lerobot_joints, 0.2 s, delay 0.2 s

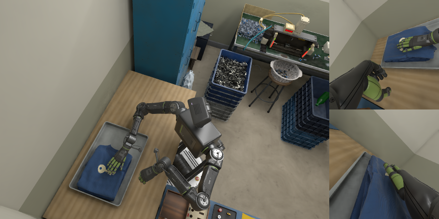R joints 40 44 -51 104 30 -41 31, 573 -138 844, 37 18 -91, 82 41 41, 30, tips 57 104 74, 27 143 97, 4 154 102, -17 145 97, -40 123 85. L joints 98 36 -78 113 72 -87 62, 468 74 1035, -5 2 -100, -97 25 5, 30, tips 15 -24 124, 21 -70 126, 4 -69 125, -13 -70 122, -28 -72 109. Torso joints 368. Base. Camera 705 406 2490, -35 -41 -84, -84 54 9
{"right_j1.pos": 40.3, "right_j2.pos": 43.5, "right_j3.pos": -50.9, "right_j4.pos": 104.0, "right_j5.pos": 30.0, "right_j6.pos": -41.0, "right_j7.pos": 30.6, "right_grip.pos": 31, "right_thumb_x.pos": 56.8, "right_thumb_y.pos": 103.7, "right_thumb_z.pos": 74.2, "right_index_x.pos": 26.9, "right_index_y.pos": 143.1, "right_index_z.pos": 96.7, "right_middle_x.pos": 4.2, "right_middle_y.pos": 153.6, "right_middle_z.pos": 101.9, "right_ring_x.pos": -17.3, "right_ring_y.pos": 144.7, "right_ring_z.pos": 97.3, "right_little_x.pos": -39.8, "right_little_y.pos": 123.1, "right_little_z.pos": 84.9, "left_j1.pos": 98.2, "left_j2.pos": 35.8, "left_j3.pos": -78.1, "left_j4.pos": 113.1, "left_j5.pos": 72.0, "left_j6.pos": -87.1, "left_j7.pos": 62.1, "left_grip.pos": 31, "left_thumb_x.pos": 15.0, "left_thumb_y.pos": -24.5, "left_thumb_z.pos": 124.0, "left_index_x.pos": 20.9, "left_index_y.pos": -69.6, "left_index_z.pos": 125.6, "left_middle_x.pos": 3.8, "left_middle_y.pos": -69.5, "left_middle_z.pos": 125.3, "left_ring_x.pos": -12.8, "left_ring_y.pos": -69.9, "left_ring_z.pos": 121.6, "left_little_x.pos": -27.8, "left_little_y.pos": -71.8, "left_little_z.pos": 109.5, "t1.pos": 368.4, "forward.pos": 0.0, "left.pos": 0.0, "turn_left.pos": 0.0}

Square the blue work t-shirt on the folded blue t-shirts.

{"right_j1.pos": 34.4, "right_j2.pos": 55.5, "right_j3.pos": -48.6, "right_j4.pos": 117.6, "right_j5.pos": 32.6, "right_j6.pos": -41.1, "right_j7.pos": 33.7, "right_grip.pos": 31, "right_thumb_x.pos": 54.4, "right_thumb_y.pos": 104.1, "right_thumb_z.pos": 74.2, "right_index_x.pos": 27.0, "right_index_y.pos": 143.1, "right_index_z.pos": 96.7, "right_middle_x.pos": 4.4, "right_middle_y.pos": 153.0, "right_middle_z.pos": 102.3, "right_ring_x.pos": -18.0, "right_ring_y.pos": 144.4, "right_ring_z.pos": 97.6, "right_little_x.pos": -39.9, "right_little_y.pos": 123.4, "right_little_z.pos": 84.6, "left_j1.pos": 98.2, "left_j2.pos": 35.7, "left_j3.pos": -78.2, "left_j4.pos": 113.0, "left_j5.pos": 72.0, "left_j6.pos": -87.1, "left_j7.pos": 62.1, "left_grip.pos": 31, "left_thumb_x.pos": 15.0, "left_thumb_y.pos": -24.6, "left_thumb_z.pos": 124.0, "left_index_x.pos": 21.0, "left_index_y.pos": -69.8, "left_index_z.pos": 125.2, "left_middle_x.pos": 3.8, "left_middle_y.pos": -69.4, "left_middle_z.pos": 125.3, "left_ring_x.pos": -12.7, "left_ring_y.pos": -70.1, "left_ring_z.pos": 121.7, "left_little_x.pos": -27.6, "left_little_y.pos": -71.2, "left_little_z.pos": 109.3, "t1.pos": 368.4, "forward.pos": -0.1, "left.pos": 0.0, "turn_left.pos": 0.0}
